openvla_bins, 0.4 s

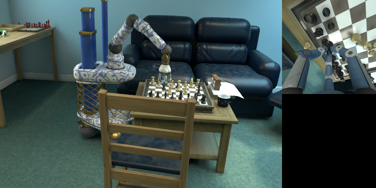R 173 -80 2024, -4 93 37, 85 -16 50, 9, tips 0 -12 146, 11 7 146, -12 6 146. Base. Camera 839, 3 -93 -36

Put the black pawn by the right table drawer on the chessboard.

139 163 159 128 149 136 0 128 128 128 128 127 128 128 128 128 128 128 128
